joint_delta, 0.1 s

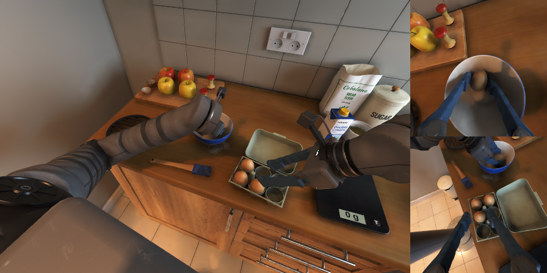R joints 71 40 -70 130 -123 82 -17, 394 13 1012, 8 58 -81, 99 -15 -1, 41. L joints 36 40 -41 128 152 132 -13, 545 251 938, 61 18 -77, -11 -94 -32, 40. Camera 90 37 1426, 60 32 -73, 47 -88 0

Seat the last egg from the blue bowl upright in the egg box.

R495497528441573495457510 L522493505516474558463497
